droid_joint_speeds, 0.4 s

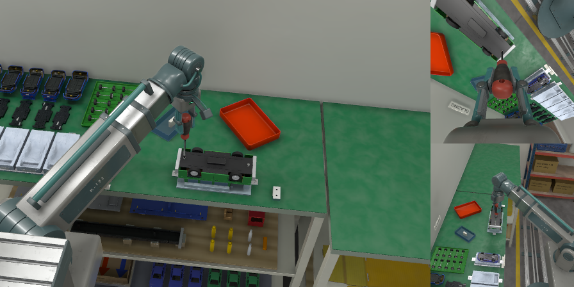R joints 34 108 49 49 0 -108 -80, 490 -299 231, 0 0 -100, -72 70 0, 28. Torso joints 599. Base. Camera -562 -425 1337, 67 2 -74, 9 -99 5

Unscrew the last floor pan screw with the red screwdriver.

[0.00, 0.00, 0.003, 0.003, 0.01, 0.00, -2.12, 0.76, 0.000, 0.000, 0.000, 0.000]
